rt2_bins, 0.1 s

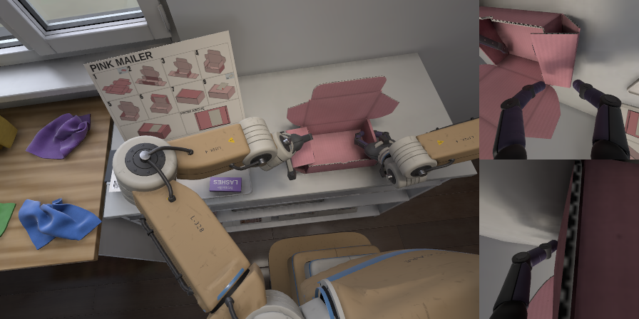R 487 -101 784, 80 -3 -60, -3 99 -10, 3, tips 0 -8 145, 0 11 144. L 449 148 862, 46 -37 -81, 0 91 -42, 45, tips 0 31 146, 0 -30 146. Base. Camera 107 282 1559, 40 4 -91, -9 -99 -8

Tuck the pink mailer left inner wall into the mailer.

0 128 128 128 128 128 128 255 128 128 128 128 128 128 128 131 125 115 129 127 163 128 128 128 128 128 128 128 128 128
